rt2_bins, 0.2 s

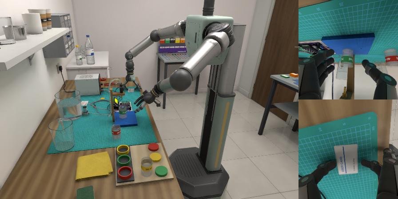R 486 -503 10, -3 1 -100, -99 12 3, 57, tips 0 -37 135, 23 89 140, 0 37 136, -23 79 145. L 489 37 97, 69 -17 -70, 24 97 -1, 69, tips 0 44 145, 23 -42 146, 0 -43 146, -23 -42 146. Base. Camera 613 1211 710, -15 -89 -42, -99 17 1

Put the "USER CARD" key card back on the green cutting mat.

0 128 132 143 128 128 128 105 128 123 132 128 132 125 128 133 131 128 138 123 128 127 128 128 128 128 114 128 128 128 128 128 128 128 128 128 128 128 128 128 128 128
